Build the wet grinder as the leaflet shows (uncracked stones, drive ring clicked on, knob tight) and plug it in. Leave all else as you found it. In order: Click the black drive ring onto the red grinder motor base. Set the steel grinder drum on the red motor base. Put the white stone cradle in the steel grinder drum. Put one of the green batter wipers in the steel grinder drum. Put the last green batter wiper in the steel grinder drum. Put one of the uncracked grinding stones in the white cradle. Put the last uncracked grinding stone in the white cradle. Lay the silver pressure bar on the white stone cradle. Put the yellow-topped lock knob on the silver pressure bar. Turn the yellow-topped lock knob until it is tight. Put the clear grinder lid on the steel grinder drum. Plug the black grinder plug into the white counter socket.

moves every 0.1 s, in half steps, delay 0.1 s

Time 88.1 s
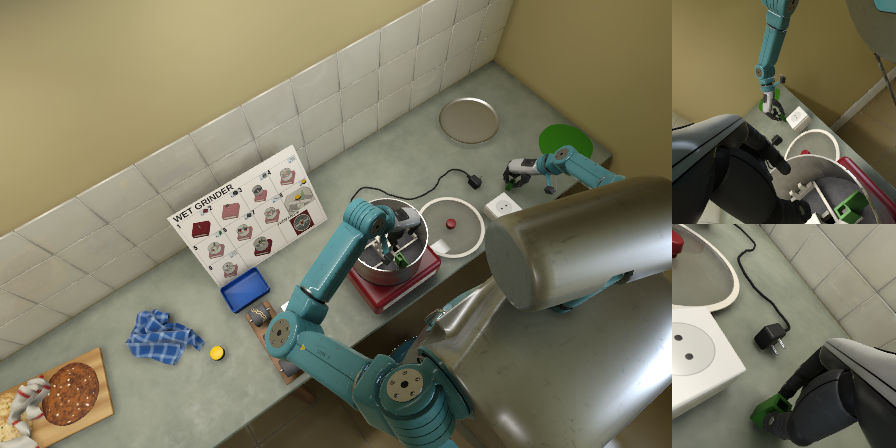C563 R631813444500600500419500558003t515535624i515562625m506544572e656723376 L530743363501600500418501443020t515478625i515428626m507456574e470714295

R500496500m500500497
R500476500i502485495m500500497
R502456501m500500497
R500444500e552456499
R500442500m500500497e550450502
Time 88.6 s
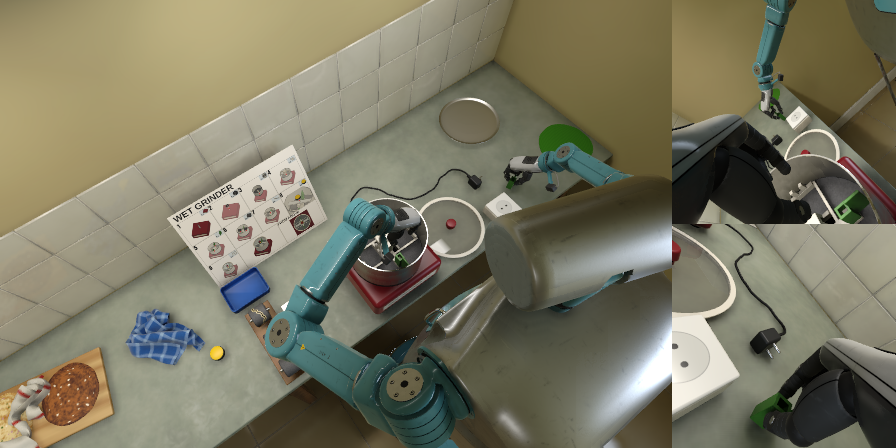C563 R631809444500600500419500558002t515535624i516562625m507544568e661720375 L530743364501600500418501443020t515478625i515428626m507456574e470714295

R500446500
R498454499m500500497
R500472500
R500490500
Rm500501499
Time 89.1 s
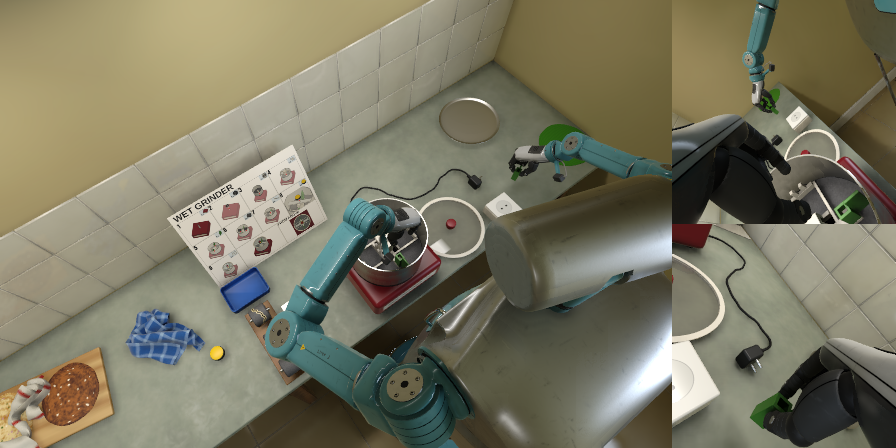C563 R631796444500600500419500558002t515535624i516562625m507544564e671709375 L530743363501600500418501443020t515478625i515428626m507456574e470714295

hold
R498496499
R484476492500494500500
R469452485500486500500
R454430478500480500500
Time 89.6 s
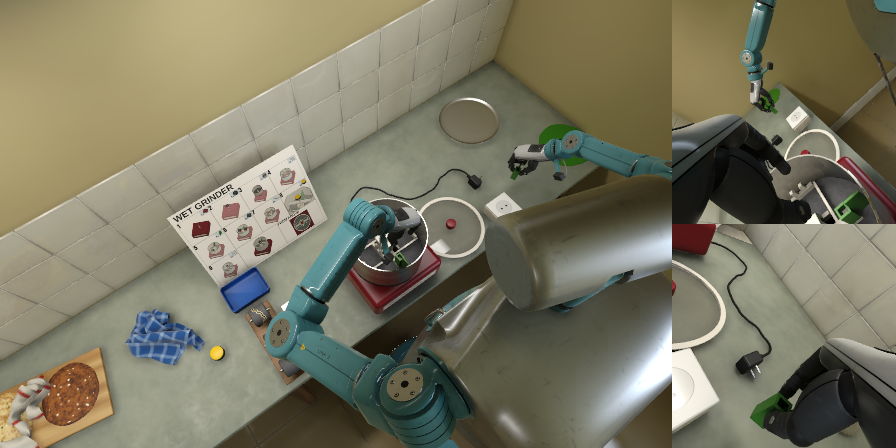C563 R628792443500600500417500556003t515535624i516562625m507545563e672708376 L530743364501600500418501443020t515478625i515428626m507456574e470714295

R446420474500478500500
R443414472500476500500
R443414472499476502500
R442414473499476502500
R442414473499476502500
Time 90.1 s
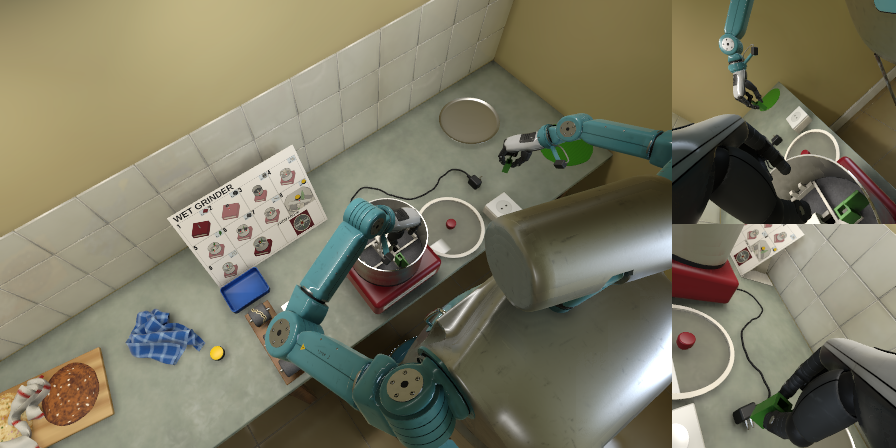C563 R614770436500600500407500537003t515535624i516562625m507545563e677691380 L530743364501600500418501443020t515478625i515428626m507456574e470714295

R440414472500476500500
R439416471500476500500
R433426468499476502500
R425438465499474502500
R415454462500474500500
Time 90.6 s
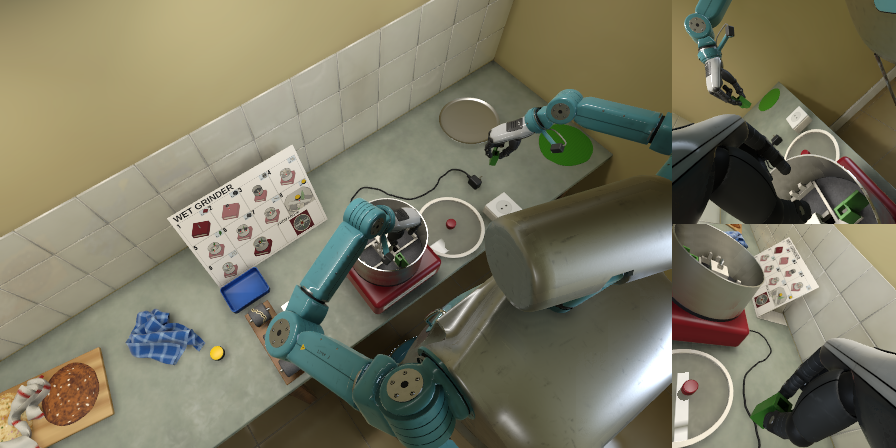C563 R596749428500600501401500515003t515535624i516562625m507545563e676685383 L530743363501600500418501443020t515478625i515428626m507456574e470714295

R408468458500474500500
R405484456499476502500
R403494454499476502500
R404498453500476500500
R404500453500476500500
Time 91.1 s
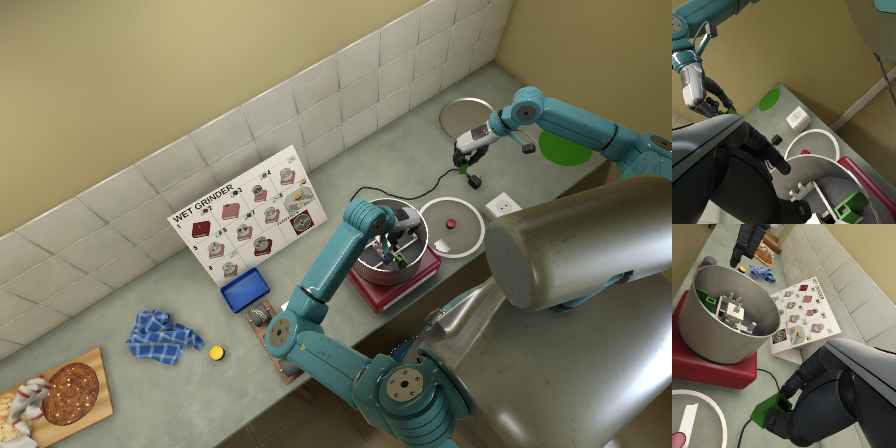C563 R571743416500600500400500492003t515535624i516562625m507545563e661702389 L530743364500600500418500443020t515478625i515428626m507456574e470714295

R403500454500476500500
R403500454500476500500
R403500454499478502500
R403500454499478502500
R406500454502476501500
